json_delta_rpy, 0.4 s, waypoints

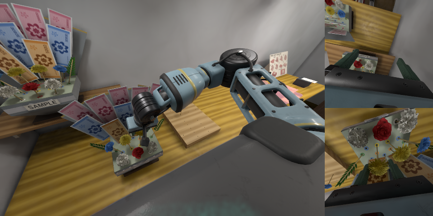R 404 -76 243, 35 12 -93, 1 99 13, 53. L 500 359 571, 0 1 -100, 1 100 1, 110. Base. Head -26 41. Camera 86 -37 650, 68 -33 -66, -43 -90 0

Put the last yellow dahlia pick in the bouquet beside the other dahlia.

{"right": {"position": {"x": -1.5, "y": 3.2, "z": -26.0}, "rotation": {"roll": 0.0, "pitch": -0.1, "yaw": 0.0}, "grip": 0.43}, "left": {"position": {"x": 0.3, "y": 0.1, "z": 0.1}}, "base": {"forward": 0.1, "left": -0.1, "turn_left": 0.0}, "head": {"pan": 0.1, "tilt": 0.0}}
